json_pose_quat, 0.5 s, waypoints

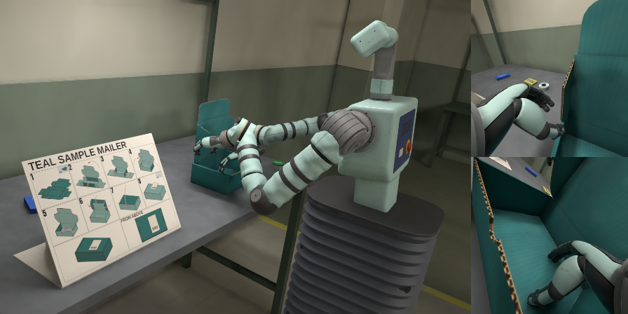R 556 -56 794, -4 9 -99, 85 52 1, 70, tips 12 -2 104, 17 80 105, 4 80 103. L 579 125 924, 48 -47 -74, -70 -71 0, 36, tips 13 -15 105, 18 -64 105, 3 -64 105. Base. Camera -279 1415 1441, 47 -82 -32, -84 -53 14
{"right": {"position": [0.556, -0.056, 0.794], "rotation": [0.042, -0.489, -0.871, -0.030], "gripper": 0.070, "thumb": [0.012, -0.002, 0.104], "index": [0.017, 0.080, 0.105], "middle": [0.004, 0.080, 0.103]}, "left": {"position": [0.579, 0.125, 0.924], "rotation": [0.134, 0.864, -0.353, 0.332], "gripper": 0.036, "thumb": [0.013, -0.015, 0.105], "index": [0.018, -0.064, 0.105], "middle": [0.003, -0.064, 0.105]}, "base": [0.000, 0.000, 0.000]}

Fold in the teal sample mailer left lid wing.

{"right": {"position": [0.554, -0.057, 0.782], "rotation": [0.047, -0.489, -0.871, -0.027], "gripper": 0.068, "thumb": [0.013, -0.001, 0.104], "middle": [0.004, 0.080, 0.105]}, "left": {"position": [0.608, 0.134, 0.954], "rotation": [0.018, 0.830, -0.462, 0.311], "gripper": 0.081, "thumb": [0.014, 0.012, 0.103], "index": [0.018, -0.087, 0.105], "middle": [0.003, -0.089, 0.105]}}
